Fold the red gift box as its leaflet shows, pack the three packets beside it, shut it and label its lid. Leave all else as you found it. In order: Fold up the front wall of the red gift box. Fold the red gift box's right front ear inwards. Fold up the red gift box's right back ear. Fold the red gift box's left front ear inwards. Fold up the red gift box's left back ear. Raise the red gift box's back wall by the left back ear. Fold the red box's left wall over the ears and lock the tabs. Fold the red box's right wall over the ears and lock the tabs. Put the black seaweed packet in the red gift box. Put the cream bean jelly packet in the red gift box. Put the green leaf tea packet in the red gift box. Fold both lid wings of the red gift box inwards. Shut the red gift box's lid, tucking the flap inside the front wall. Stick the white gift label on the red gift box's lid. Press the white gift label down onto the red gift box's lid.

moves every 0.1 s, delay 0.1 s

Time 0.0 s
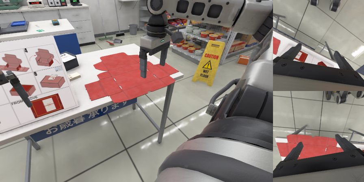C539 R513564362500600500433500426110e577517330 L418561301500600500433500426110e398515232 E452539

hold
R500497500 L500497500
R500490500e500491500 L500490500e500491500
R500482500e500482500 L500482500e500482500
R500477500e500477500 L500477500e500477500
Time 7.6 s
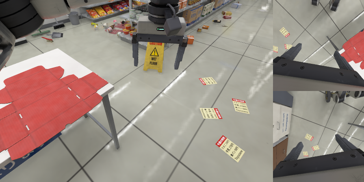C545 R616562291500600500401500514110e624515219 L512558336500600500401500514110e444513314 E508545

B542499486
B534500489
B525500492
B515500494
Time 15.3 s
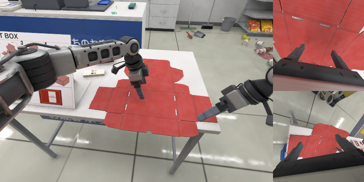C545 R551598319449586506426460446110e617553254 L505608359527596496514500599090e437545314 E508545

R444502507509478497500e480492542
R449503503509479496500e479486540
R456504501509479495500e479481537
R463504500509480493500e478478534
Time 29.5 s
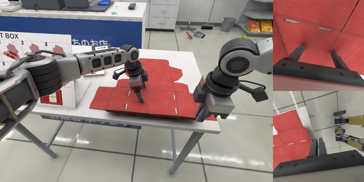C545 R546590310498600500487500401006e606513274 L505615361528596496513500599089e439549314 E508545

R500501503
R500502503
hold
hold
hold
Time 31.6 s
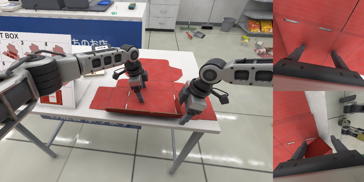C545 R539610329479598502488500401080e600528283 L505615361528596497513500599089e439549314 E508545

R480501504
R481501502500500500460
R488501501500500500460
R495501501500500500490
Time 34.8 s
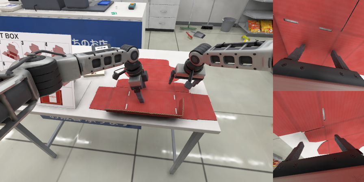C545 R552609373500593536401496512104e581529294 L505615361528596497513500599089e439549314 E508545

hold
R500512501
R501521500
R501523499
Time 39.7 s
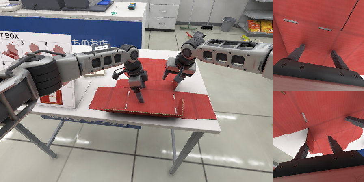C545 R537604375486591538403480512036e581536295 L505615361528596497513500599089e439549314 E508545

R479517504501500511500
R485520503500500507500
R492515502500500504500
hold
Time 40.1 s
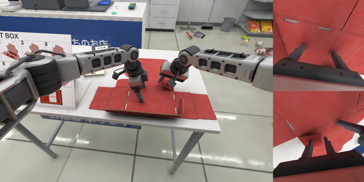C545 R530610375476589539405469512036e579541295 L505615361528596497513500599089e439549314 E508545

R500502502
hold
R500502500500498499500
R499500490499487495500
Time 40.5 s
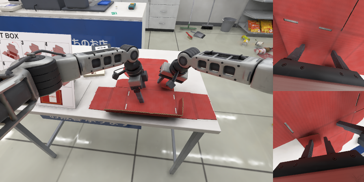C545 R530610376475589539406469511036e579542295 L505615361528596497513500599089e439549314 E508545

R499497479499476491500e511490496
R498496474499471489500e511488497
R497497474499469489500e509490497
R496499476499469491500
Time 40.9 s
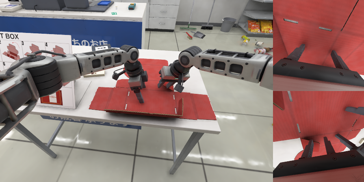C545 R529609366475592530404482478036e582539294 L505615361528596497513500599089e439549314 E508545

R496499479500469492506
R496501482501468494500
R495503485501468495509
R495504485501468496500
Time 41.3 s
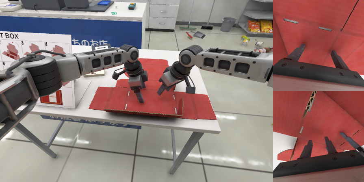C545 R527608357474595520423492437050e585538292 L505615361528596497513500599089e439549314 E508545

R495503485501468496509e499499501
R496503486501468495500
R496503486501469495509
R496506487501471496500
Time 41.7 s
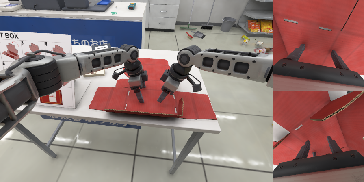C545 R525608349474596508465498406068e585538293 L505615361528596497513500599089e439549314 E508545

R497509489501476497507
R498514494500485498500
R500519499
R501523501500499500500
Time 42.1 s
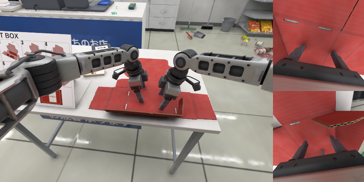C545 R524613346476597503488500401075e583541293 L505615361528596497513500599089e439549314 E508545

R501522502e496508500 L500512498
R500516501 L497495496500500501500
R501517501 L492474494500500503487
L488455496501499503500e478473504
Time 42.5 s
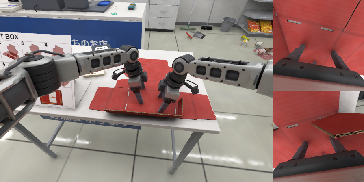C545 R523616346476597503488500401075e582542293 L503611359525597497513500599081e436547314 E508545

L485453493500499504481e476471501
L479461486500500505500e474476499
L474468480500500506475e470478496
L470476473500500506500
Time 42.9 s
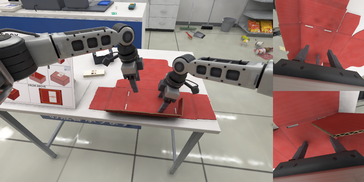C545 R524616346476597503488500401075e582542293 L496594354520598498512499599048e428538315 E508545

L468484467500500507473
L469493462500500507500
L472500460500500507500
L474506458499500507500
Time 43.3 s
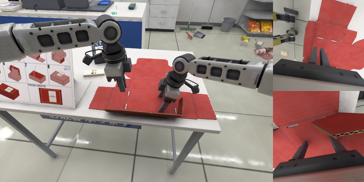C545 R524615346476597503488500401075e582542293 L482587337509600500512499599010e410531310 E508545

L475510459499500506500e475497487
L479519468499500505500
L483528480499500504497
L487538493499500503500
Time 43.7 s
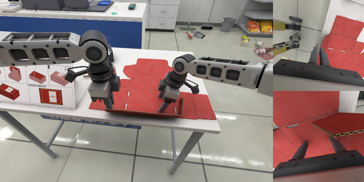C545 R524615346476597503488500401075e582542293 L472595323502600500512500599006e402533305 E508545

L491542504
L495536513
L497525520500500499507
L500513523499500495500
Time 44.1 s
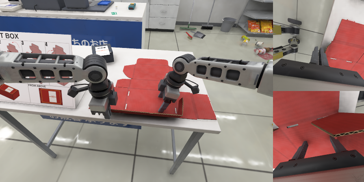C545 R524615346476597503488500401075e582542293 L470608325501600500512500599005e402538304 E508545

L501509523499500491540
L506511519497500491535
L517503515498500491527
L523500511499500492500
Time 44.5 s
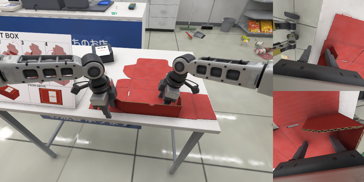C545 R524615346476597503488500401075e583542293 L472610333513599498512500599061e401541303 E508545

L524501508499500494511
L523501504499500496500e514501508
L523501503500500498503e516500509
L523501502e517500509
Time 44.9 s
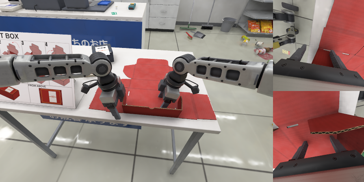C545 R524616346476597503488500401075e582542293 L483610335521598498512500599082e407543307 E508545

L523501501500500500481
L522501500
L519502498
L512502499
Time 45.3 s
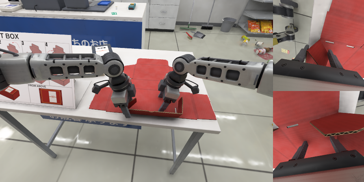C545 R524616346476597503488500401075e582542293 L492610334521598498512499599063e414543310 E508545

hold
hold
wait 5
L500503503
hold
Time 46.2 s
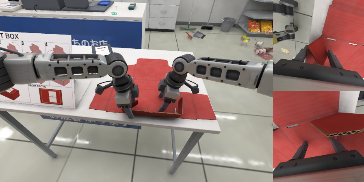C545 R524616346476597503488500401075e582542293 L493610334521598498512499599063e415544310 E508545

hold
hold
L501502502499500500490
L501502502499500500490
L501502502500500500460
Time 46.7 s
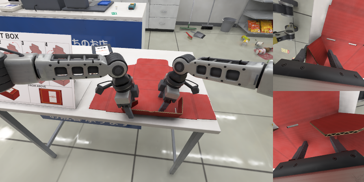C545 R524616346476597503488500401075e582542293 L493610334521598498512500599054e415544311 E508545

L500502501500500500490
L500502501499500500490
hold
hold
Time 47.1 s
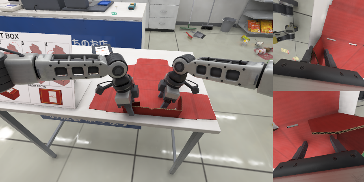C545 R524616346476597503488500401075e582542293 L493610334521598498512500599022e415544310 E508545

hold
L501501504
L502499509
L503496515500500500532
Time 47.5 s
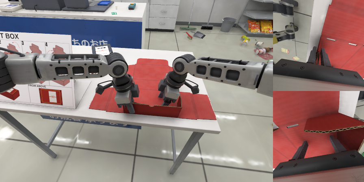C545 R524616346476597503488500401075e582542293 L493610335521598497512500599015e416544311 E508545

L504494517
L504490516500500500540
L502477511500499501531
L500464508500497502516
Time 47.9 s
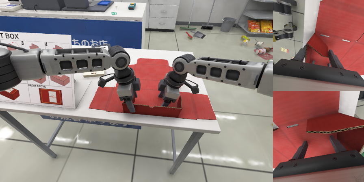C545 R524616346476597503488500401075e582542293 L494604340520598498511500599078e419541312 E508545

L499462510500493503500e502478503
L497471516500487502500e504482503
L495487527501478501500e504490502
L494501535502471501503e506497502
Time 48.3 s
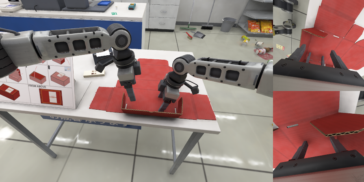C545 R524616347476597503488500401075e582542293 L494592345518598502497499600083e419536313 E508545

L493508538502468500500e507500502
L493510538503467499500
L491512536503467499500
L491515533503467498504
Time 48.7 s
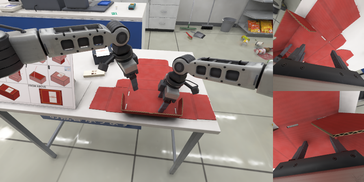C545 R524616347476597503488500401075e582542293 L490595362514598515446495584086e423536314 E508545

L491517531503467496500
L490519528504467494504
L489521526505467493500e501509500
L489523525505468493509e501509499
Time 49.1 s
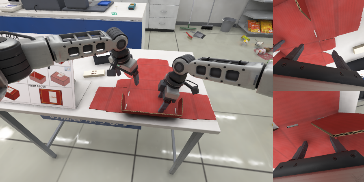C545 R524616347476597503488500401075e582542293 L486602374511596527412497548094e425539314 E508545

L489524524504468493500
L490521520504472494500
L494512512503483496500
hold
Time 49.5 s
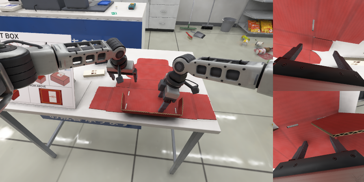C545 R524616346476597503488500401075e582542293 L482609381507593536401503512103e427543314 E508545

L500502502
hold
L500505502
L499514501
L498521501499500500500
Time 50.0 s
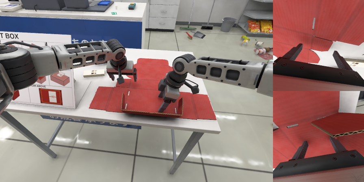C545 R524616347476597503488500401075e582542293 L482610382508593536401504512103e427545314 E508545

L499521501
L501516500
L503510500
L504510500499500499473
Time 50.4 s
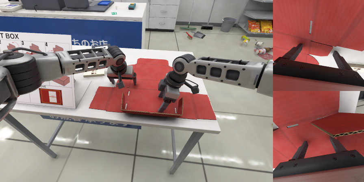C545 R524616347476597503488500401075e582542293 L481616382507593536401503511104e428547314 E508545

L504510500499500499500
hold
R500517500 L504510499
L505510499
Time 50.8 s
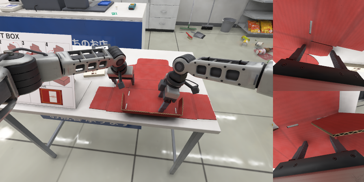C545 R524616347476597503488500401075e582542293 L481616382507593537401503511080e428547314 E508545

hold
hold
L506510499498501500506
hold
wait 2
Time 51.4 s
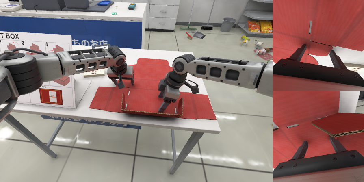C545 R524616347476597503488500401075e582542293 L481616382507593536401503511080e428547314 E508545

hold
L506507499500501508500
L507503499501501517500
L508501499501501521500e536491506
L509501499501500521500
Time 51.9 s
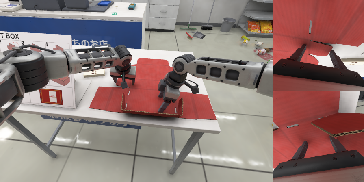C545 R524616347476597503488500401075e582542294 L481614382492592538401487511080e432546315 E508545

L509502499501500521500
L510502498501500521490
L510503498501500521500
L510505498501501518521
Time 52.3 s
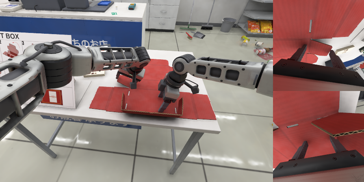C545 R524616347476597503488500401075e582542294 L482610382463583541411456509072e448543316 E508545

L508507499499501504500
L502511499497501489527
L506519499496502478500
L505521498496501474505
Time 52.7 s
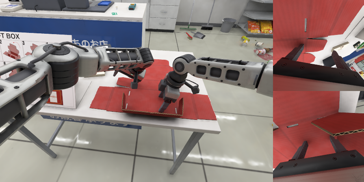C545 R524616347476597503488500401075e583542293 L480610382464584541410458509095e448543316 E508545

L506522498496501473500e457505498
L507522498496502474500e464507497
L510519498496502479500
L512517497497501484479
